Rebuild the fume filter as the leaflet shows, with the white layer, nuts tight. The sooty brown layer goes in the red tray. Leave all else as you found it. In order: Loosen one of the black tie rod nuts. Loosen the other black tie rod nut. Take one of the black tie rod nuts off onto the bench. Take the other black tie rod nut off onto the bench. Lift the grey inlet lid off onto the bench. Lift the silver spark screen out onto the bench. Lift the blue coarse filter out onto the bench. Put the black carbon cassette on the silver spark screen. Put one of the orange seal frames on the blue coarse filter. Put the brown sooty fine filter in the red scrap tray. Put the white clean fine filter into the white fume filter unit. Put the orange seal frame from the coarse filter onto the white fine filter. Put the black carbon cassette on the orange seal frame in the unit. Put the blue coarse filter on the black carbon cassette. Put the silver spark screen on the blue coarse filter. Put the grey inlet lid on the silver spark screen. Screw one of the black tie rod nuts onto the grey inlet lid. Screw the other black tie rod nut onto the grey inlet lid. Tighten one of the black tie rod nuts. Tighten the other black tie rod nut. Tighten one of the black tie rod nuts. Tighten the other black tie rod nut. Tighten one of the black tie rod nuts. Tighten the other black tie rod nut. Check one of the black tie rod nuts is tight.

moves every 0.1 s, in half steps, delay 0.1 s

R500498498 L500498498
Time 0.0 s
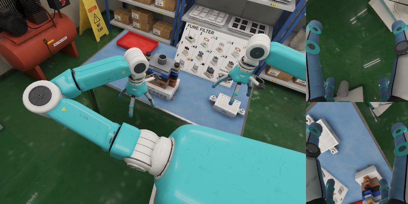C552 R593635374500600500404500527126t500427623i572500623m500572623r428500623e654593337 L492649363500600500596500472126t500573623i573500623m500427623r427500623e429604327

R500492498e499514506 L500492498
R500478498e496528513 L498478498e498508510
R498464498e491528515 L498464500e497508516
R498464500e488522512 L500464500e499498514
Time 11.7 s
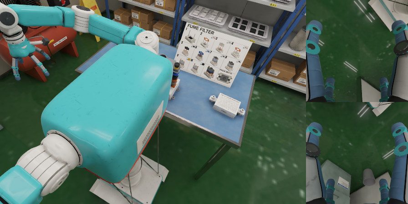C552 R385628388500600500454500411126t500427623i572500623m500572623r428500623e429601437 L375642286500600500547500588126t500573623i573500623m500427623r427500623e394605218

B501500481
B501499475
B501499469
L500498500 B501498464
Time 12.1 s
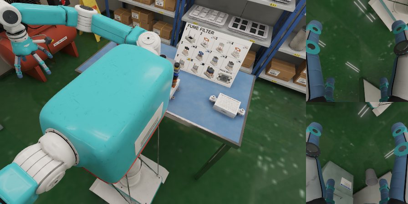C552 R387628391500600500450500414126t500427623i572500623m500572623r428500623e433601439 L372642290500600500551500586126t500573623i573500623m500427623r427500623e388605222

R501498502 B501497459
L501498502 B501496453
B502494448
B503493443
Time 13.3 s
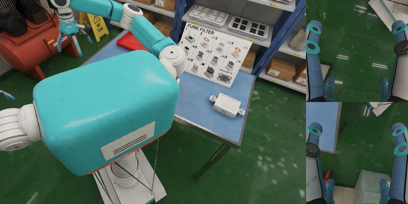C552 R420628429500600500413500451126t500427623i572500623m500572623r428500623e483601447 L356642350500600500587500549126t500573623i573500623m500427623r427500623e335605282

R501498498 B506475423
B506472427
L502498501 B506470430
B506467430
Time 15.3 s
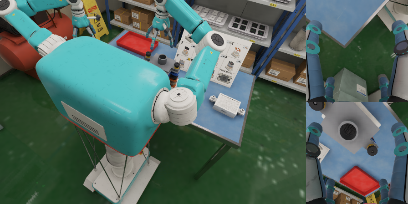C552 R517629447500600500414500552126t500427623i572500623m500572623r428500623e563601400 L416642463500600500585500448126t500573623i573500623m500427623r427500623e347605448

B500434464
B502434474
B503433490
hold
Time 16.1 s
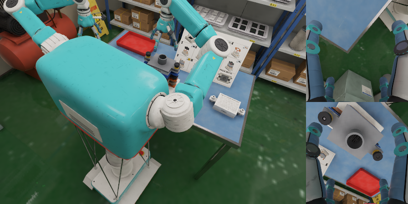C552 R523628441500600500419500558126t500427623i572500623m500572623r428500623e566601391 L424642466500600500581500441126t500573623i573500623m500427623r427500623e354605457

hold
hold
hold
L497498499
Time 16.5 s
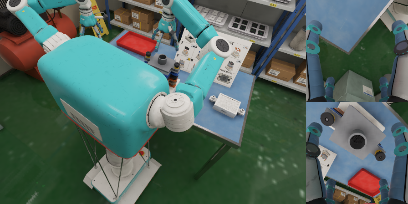C552 R523628442500600500419500558126t500427623i572500623m500572623r428500623e566601391 L424642466500600500581500441126t500573623i573500623m500427623r427500623e354605457

hold
B500500500 E499500
E488498
E469494
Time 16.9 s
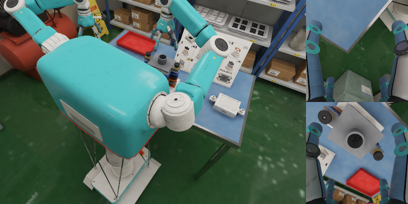C552 R522629442500600500418500558126t500427623i572500623m500572623r428500623e565601391 L423642466500600500581500441126t500573623i573500623m500427623r427500623e353605456

R489498501500498500500 L494496496500498500500 E455492
R493500508500498500500 L493500499 E457492
R496496500
R500494493 L500496496
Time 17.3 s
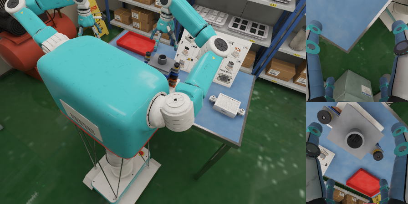C552 R522629443500600500418500557126t500427623i572500623m500572623r428500623e565601392 L422642466500600500582500442126t500573623i573500623m500427623r427500623e353606455

R504496495500502500500 L504496499
R503500498 L505498504500502500500
hold
R499496496
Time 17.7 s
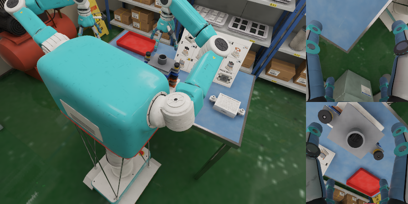C552 R522628442500600500418500558126t500427623i572500623m500572623r428500623e566601392 L423642466500600500581500442126t500573623i573500623m500427623r427500623e353605456

R501496497
R507500495500498500500t500508500i492500500m500492500r508500500 L508498497500496500500t500492500i491500500m500509500r509500500
R515506490500496500500t500512500i488500500m500488500r512500500e521490485 L519498496500490500500t500488500i488500500m500512500r512500500
R526510482500490500500t500511500i489500500m500489500r511500500e536482475 L532496493500480500500t500489500i489500500m500511500r511500500e524492525
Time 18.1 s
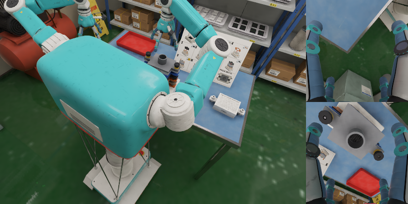C552 R523629442500600500418500557126t500429623i571500624m500571624r429500624e566601392 L423642466500600500582500443126t500571623i571500623m500429623r429500623e354604456

R539516476500486500500t500509499i490500499m500490499r510500499e547480465 L544494489500468500500t500491499i490500499m500510499r510500499e543518545
R546522471500484500500t500506500i490500500m500490500r510500500e553482457 L554494490500462500500t500494500i489500500m500511500r511500500e559524557
R555526467500480500500t500505500i489500500m500489500r511500500e557478449 L571494487500454500500t500495500i489500500m500511500r511500500e579526565
R562528460500478500500t500505500i488500500m500488500r512500500e558488443 L592494483502442499500t500495500i488500500m500512500r512500500e602510571
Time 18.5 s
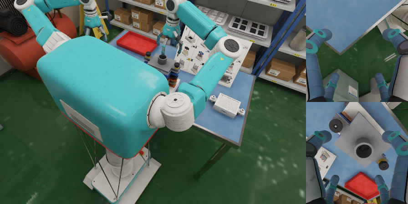C552 R530633437500600500413500549100t500443623i556500623m500556623r444500623e575597385 L432641464500600500592500460100t500557623i556500623m500444623r444500623e362605465

R553524464500480500500t500506500i489500500m500489500r511500500e548504453 L605494479500434500500t500494500i488500500m500512500r512500500e609488563
R536516475500486500500t500508500i489500500m500489500r511500500 L605492479500432500500t500492500i488500500m500512500r512500500e612472549
R518506488t500508500i488500500m500488500r512500500 L603492480500432500500t500491500i488500500m500512500r512500500e611468538
R507500495500498500500t500509500i489500500m500489500r511500500 L603492480502432499500t500491500i490500500m500510500r510500500e610472529
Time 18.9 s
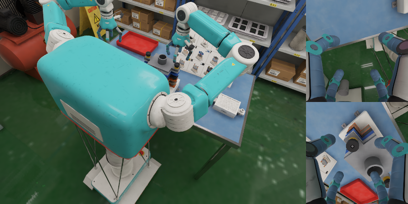C552 R541638430500600500407500537080t500450623i543500623m500543623r457500623e585597375 L453641460499600500600501505079t500550623i542500623m500458623r458500623e385604478

R499498498t500508500i495500500m500495500r505500500 L605492479502430499500t500492500i495500500m500505500r505500500e611482521
Rt500512500i495500500m500495500r505500500 L605492479501432497500t500488500i496500500m500504500r504500500
Rt500501499i496500499m500496499r504500499 L605494479499432498500t500498499i496500499m500504499r504500499
R499496498t500505499i488500497m500488497r512500497 L603492480500432500500t500494499i488500497m500512497r512500497
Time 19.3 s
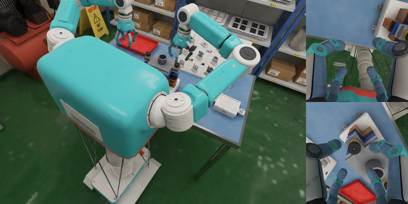C552 R542639430500600500407500536060t500461623i534500624m500534624r466500624e586597374 L476640455500600500585500552059t500539623i534500623m500466623r466500623e410600482

Rt500505500i499500500m500499500r501500500 L597492479500436500500t500495500i499500500m500501500r501500500
Rt500507499i494500498m500494498r506500498 L587492482502444499500t500493499i494500498m500506498r506500498
Rt500500501i505500501m500505501r495500501 L563494486502458499500t500498500i505500501m500495501r495500501
Rt500501501i504500501m500504501r496500501 L540496492502472499500i504500501m500496501
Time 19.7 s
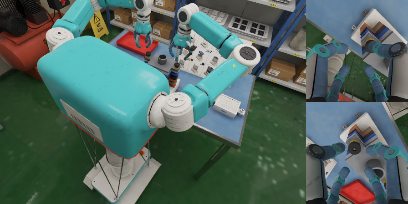C552 R542638430500600500407500536047t500467623i528500622m500528622r472500622e586597374 L497639451499600500553500585046t500532623i528500622m500472622r472500622e431597480

L521496495499486498500
Rt500502500 L506496498499494498500t500500501
hold
hold
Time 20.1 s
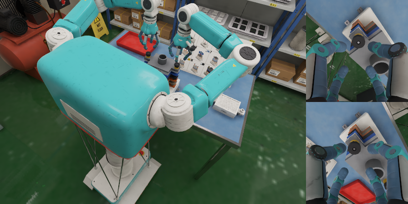C552 R542638430500600500407500536050t500468624i531500623m500531623r469500623e586597374 L503639450500600500541501591050t500532623i531500623m500469623r469500623e437597478

L498498497
hold
R499496498
R498494497
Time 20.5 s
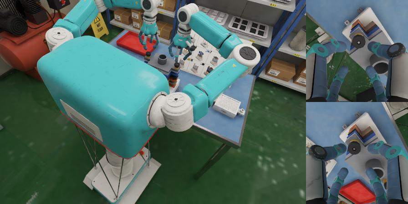C552 R542638430500600500407500536050t500468623i532500623m500532623r468500623e586597374 L503639450500600500541500591050t500532623i531500623m500469623r469500623e436597478

hold
hold
hold
R500508500t500502500i499500500m500499500r501500500 L500508500500546500500t500496500i496500500m500504500r504500500
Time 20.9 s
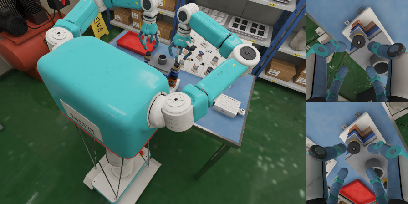C552 R542638430500600500407500536050t500468623i532500623m500532623r468500623e586597374 L503639450500600500541500591050t500532623i531500623m500469623r469500623e436597478

R502520503t500506498i492500498m500492498r508500498 L501520504502592499500t500495499i493500499m500507499r506500499
R503536505t500504500i496500500m500497500r503500500 L502536506500610500500t500497500i497500500m500503500r502500500
R505546507t500505499i493500498m500493498r507500498 L501544509500612500500t500495499i494500499m500506499r505500499
R503544505t500510497i486500495m500486495r514500495 L501544504500612500500t500500501i501500500m500499500r500500501
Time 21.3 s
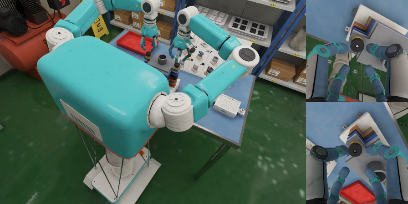C552 R542643430500600500407500536041t500473622i527500622m500527622r473500622e586599375 L503643451500600500582500558041t500528623i527500623m500473623r472500622e437601479

R501536502t500499501i501500501m500501501r499500501 L500536500501614497500t500501500
R499528498t500496501i505500502 L499526498501614497500
R499520498t500495502i507500503m500507503r493500503 L499520498500612500500
R499510498 L499510498500614500500
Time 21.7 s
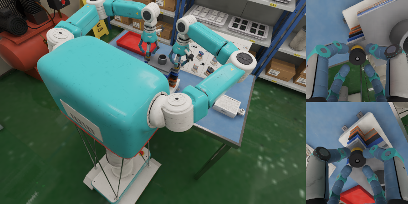C552 R543651431500600500407500536036t500475623i524500622m500524622r476500622e586604375 L503651452500600500598500479041t500528623i527500623m500473623r472500623e436607479

R499502498500498500500 L499502498500614500500
L497498499500612500500
R499496498500502500500 L499498498500612500500
L499496498499612498500
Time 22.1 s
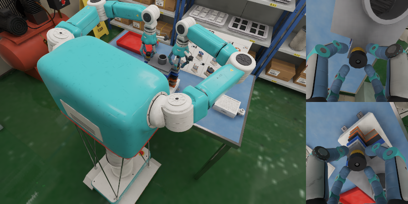C552 R543653431500600500406500535040t500473623i526500623m500527623r473500623e586605375 L503653452500600500550500413042t500528623i528500623m500472623r472500623e437609479

L499496498499612498500
L499496498500612500500
L499498498502612499500
L499496498502614499500
